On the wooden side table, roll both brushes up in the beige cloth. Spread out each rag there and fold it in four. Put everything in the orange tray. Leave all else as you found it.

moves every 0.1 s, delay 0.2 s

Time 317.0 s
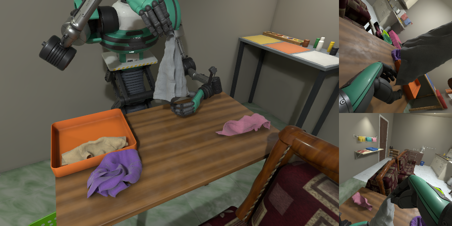C535 R496540415553585507544479413000t513540625i522551626m503550626r488547622l473549609e399565432 L500617435400507500499476597033t515476624i521429625m504429625r487428622l473426609e522620539

hold
Li501500500
hold
Lt500499500r500503500l500504500
Lt500495499i500503499m500502499
Lt500498500i500502500m500503500l500502500
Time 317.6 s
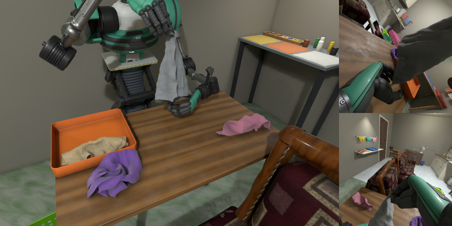C535 R496540415553585507544479413000t513540625i522551626m503550626r488547622l473549609e399565432 L499617435400507500499476597034t515478624i521429625m504429625r487428622l473426609e522620540

Lt500499500i500501500m500501500l500501500
Lt500495499i500502500m500501500
Lt501500500i499500500
Lt500496500i500502500m500502500
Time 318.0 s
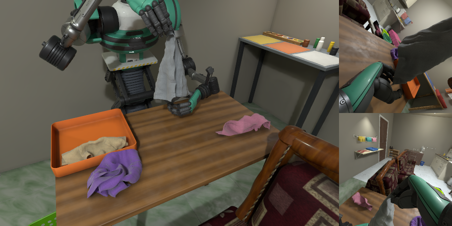C535 R496540415553585507544479413000t513540625i522551626m503550626r488547622l473549609e399565432 L499617435400507500499476597029t515475624i521431625m504431625r487431622l473430609e522620540

Lt500502501i500501500m500501500
Lt500498500i500504500m500504500r500504500l500503500
Lt500498500i500501500m500501500
Lt500499500i500501500m500501500r500502500l500502500
Lt500499500r500501500l500501500
Lt500495499i500503500m500502500
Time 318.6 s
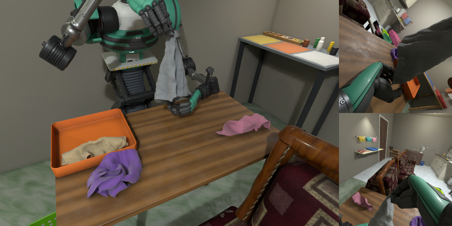C535 R496540415553585507544479413000t513540625i522551626m503550626r488547622l473549609e399565432 L499617435400507500499476597023t515472624i521434625m504434625r487435622l473432609e522620540

Lt499500500i500499500m501500500
Lt500496500i500502500m500501500
Lt500503501i500499500
Lt500498500i500502500m500501500r500503500l500504500
Lt500499500m500502500l500502500
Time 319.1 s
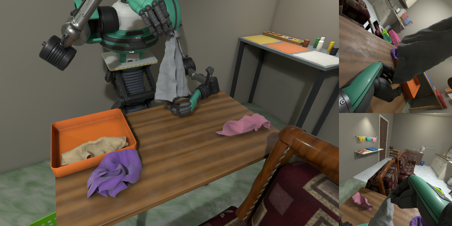C535 R496540415553585507544479413000t513540625i522551626m503550626r488547622l473549609e399565432 L499617435400507500499476597019t515469624i521435625m504435625r487435622l473433609e522620540

Lt500499500i500500501m500501500l500503500
Lt500495499i500502500m500501500
Lt500501500i500501500
Lt500497499i500503499m500501500
Lt500501501i500502500m500502500
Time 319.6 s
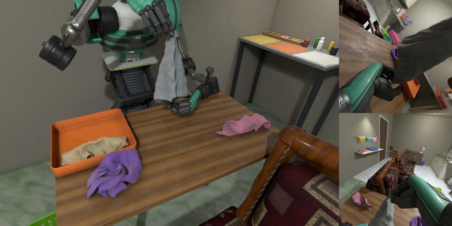C535 R496540415553585507544479413000t513540625i522551626m503550626r488547622l473549609e399565432 L499617435400507500499476597015t515467624i521438625m504437625r487438622l472437609e522620540

Lt500499500i500501500m500501500
Lt500495499i500503500m500501500
Lt500501500i500501500m500501500
Lt500498500i500503500m500505500r500504500l500503500
Lt500499500i500501500m500501500
Lt500500501i500502500m500501500r500502500l500502500
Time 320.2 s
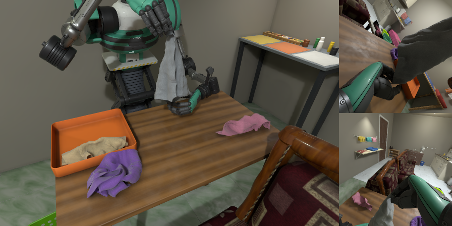C535 R496540415553585507544479413000t513540625i522551626m503550626r488547622l473549609e399565432 L499617435400507500499476597011t515466624i521440625m504439625r487439622l472437609e522620540

Lt500499500m500501500r500504500l500504500
Lt500496499i500503499r500505500l500505500
Lt500499500i500501500m499500500r500502500l500502500
Lt500496499i500502499m500500499r500502500l500502500
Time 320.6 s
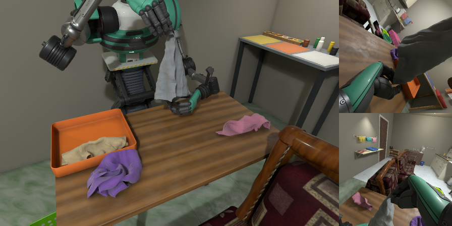C535 R496540415553585507544479413000t513540625i522551626m503550626r488547622l473549609e399565432 L499617435400507500499476597007t515464624i521442625m504441625r487444622l472442609e522620540

Lt500501501i500500501m500502500r500503500l500502500
Lt500497500i500504500m500504500r500506500l500505500
Lt500498501r500506500l501505500
Lt500496500i500505500m500505500r500505500l501505500
Lt500496500i500505500m500505500l500504500
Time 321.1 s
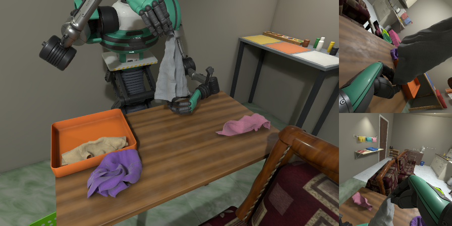C535 R496540415553585507544479413000t513540625i522551626m503550626r488547622l473549609e399565432 L499617435400507500499476597002t515461624i521445625m504444625r487449622l472446609e522620540

Lt500494500m500505500
Li500507499m500506500
Lt500493499m500505500
Lt500494498m500501499
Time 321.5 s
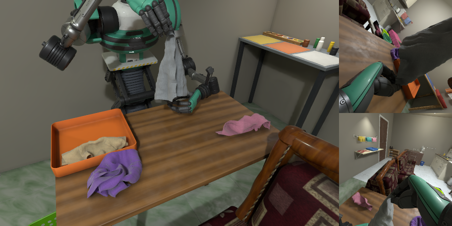C535 R496540415553585507544479413000t513540625i522551626m503550626r488547622l473549609e399565432 L499617435400507500499476597000t515460625i521447626m504449625r487453622l472451609e522620540

Lt501488496i499508497m501501498
Lt501486496i499508497m501501499
hold
hold
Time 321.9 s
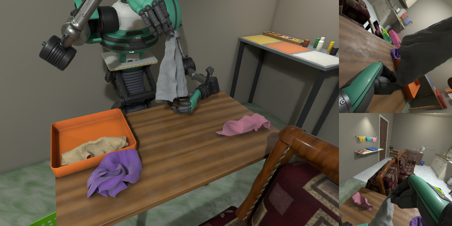C535 R496540415553585507544479413000t513540625i522551626m503550626r488547622l473549609e399565432 L499617435400507500499476597000t514460626i522449626m504451625r487453622l472451609e522620540

hold
Lm500502499
hold
hold
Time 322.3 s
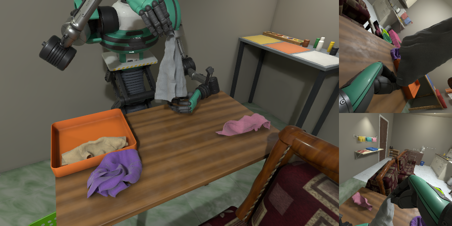C535 R496540415553585507544479413000t513540625i522551626m503550626r488547622l473549609e399565432 L499617435400507500499476597000t513459626i522450626m504451625r487453622l472451609e522620540

R498500500 L507496502499499499500
R497500499 L514493505498497498500
R496501498 L521489507497496497500
R495501498 L524487508496495497500
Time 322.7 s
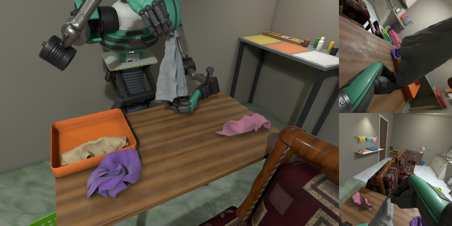C535 R495540414553585507544479413000t513540625i522551626m503550626r488547622l473549609e398565432 L500616436400508499498477597000t513459626i522450626m504452625r487453622l472451609e523620541

R494502498 L526484508496495496500
R494502497500500501500 L527484508496495495500
R493503497 L528482507495495495500
R493503497 L528481507495495495500
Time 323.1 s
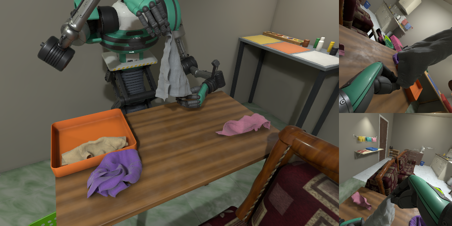C535 R494540414553585507544479413000t513540625i522551626m503550626r488547622l473549609e397566433 L509611438401512493491481598000t513459626i522450626m504452625r487453622l472451609e526619544

R493503497 L526480506496495495500
R493503497 L524480505497495495500
R493504497 L521480504497495494500
R493505496 L521478503496495494500
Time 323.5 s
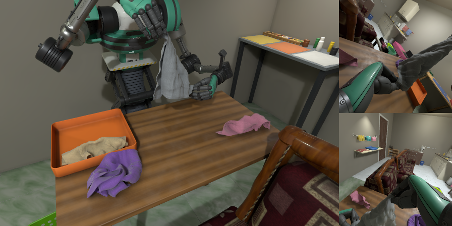C535 R491542412552585507544480413000t513540625i522551626m503550626r488547622l473549609e394567433 L521603441403519484482489598000t513459626i522450626m504452625r487453622l472451609e531617547

R492506496 L521475502496495494500
R492507496 L521473502497495493500
R492508496 L520472501497495493500
R491509496 L520471501497496493500
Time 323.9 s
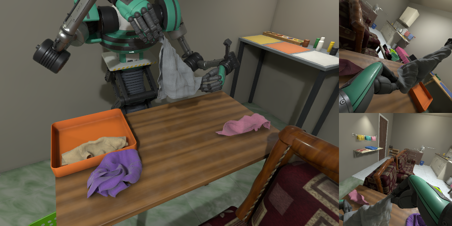C535 R488544411552585507544480413000t513540625i522551626m503550626r488547622l473549609e391568433 L529596441406525477475495597000t513459626i522450626m504452625r487453622l472451609e535615547

R491510496 L518472500497496493500
R492510496e486504504 L518472500498495493500
R492509496 L516474500498496493500
R492508497 L514475500498496494500
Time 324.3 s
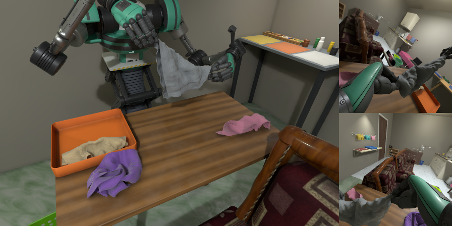C535 R485548409552585507544480413000t513540625i522551626m503550626r488547622l473549609e387571435 L538585442411533470469502595000t513459626i522450626m504452625r487453622l472451609e541611546

R494508497 L511479499499497495500
R496506497 L509483499499497496500
R497504498 L505490499
hold
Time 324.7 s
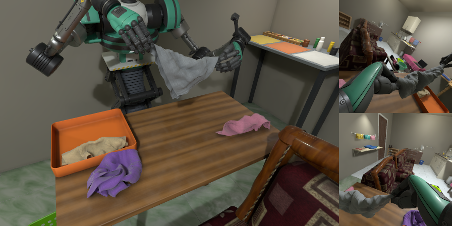C535 R482551408552585507544480413000t513540625i522551626m503550626r488547622l473549609e382573436 L544574441416541464464507593000t513459626i522450626m504451625r487453622l472451609e547606544

Lt503486496i498508497m500504499
hold
L500500501500500499500
hold
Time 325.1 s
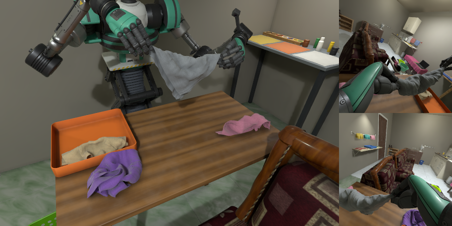C535 R481552407552585507544480413000t513540625i522551626m503550626r488547622l473549609e381573437 L545572441417542463463508592000t513459626i521450626m504452626r487453622l472451609e547605544

Lt503486496
hold
Lt503488497i500507498m500502499r500499500l500499500
Lt503496498i500499500m500496499r500494500l499495500
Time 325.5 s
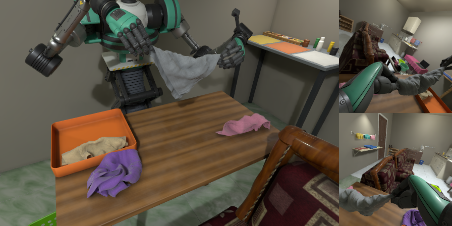C535 R481552407552585507544480413000t513540625i522551626m503550626r488547622l473549609e381573437 L545573441417542463463508592000t512459626i521450626m504452626r487453622l472451609e547605544

Lt502505499i500494500m500493499r500492500l500492500
Lt502509499i499490501m500493499r501492500l500489500
Lt502508499i500492499m500493500r500493500l501493500
Li500496499r500495500l501495500
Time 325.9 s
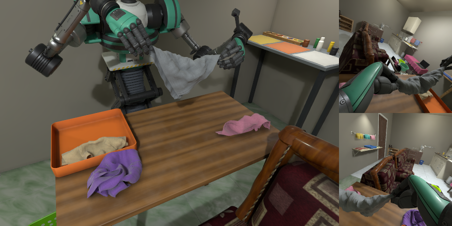C535 R481552407552585507544480413000t513540625i522551626m503550626r488547622l473549609e381573437 L545573441417542463463508592000t513458625i521447626m504448625r487448622l471447609e547605544

Lt500501500i500500499
Lt500501500m500498500r500498500l500498500
Lt500504500i500496500m500495500r500495500l500495500
hold
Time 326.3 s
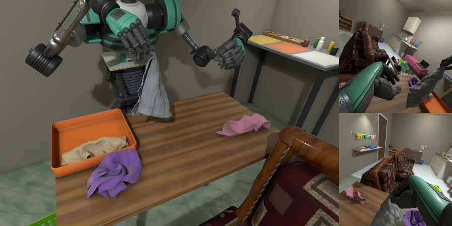C535 R481552407552585507544480413000t513540625i522551626m503550626r488547622l473549609e381573437 L545573441417542463463508592010t515466624i521440625m504441625r487441622l473439609e547605544

hold
Li500499500
Lt500505500i500495500m500495500r500495500l500495500
hold
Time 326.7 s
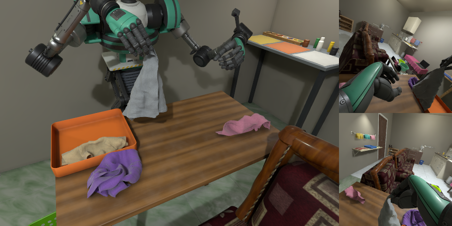C535 R481552407552585507544480413000t513540625i522551626m503550626r488547622l473549609e381573437 L545573441417542463463508592018t515470624i521436625m504437625r487436622l473434609e547605544

hold
hold
hold
hold
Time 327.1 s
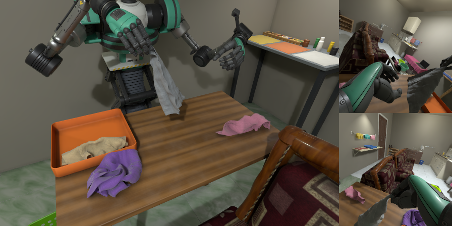C535 R481552407552585507544480413000t513540625i522551626m503550626r488547622l473549609e381573437 L545573441417542463463508592027t515474624i521432625m504432625r487431622l472429609e547605544

hold
R500499501499499500500 L500500500t500501500i500499500m500499500r500499500l500499500
R501496502499495501500 L504502502499501501500t500502500
R501493503499490501500 L508505504499502502500t500503500i500498500m500497500r500497500l500497500
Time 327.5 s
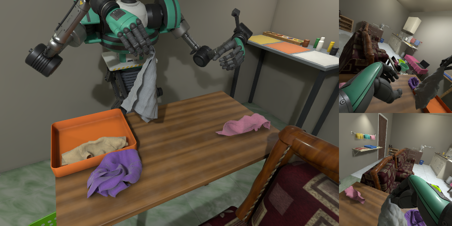C535 R481552407552585507544480413000t513540625i522551626m503550626r488547622l473549609e381573437 L545573441417542463463508592028t515474624i521432625m504432625r487431622l472429609e547605544

R502491504499486502500 L511507505499503503500r500498500
R503490505498483502500 L511508505499503503500t500503500i500497500m500497500r500497500l500497500
R503490505497483502500 L510509504499503502500
R503491506497483502500 L507509504499503502500
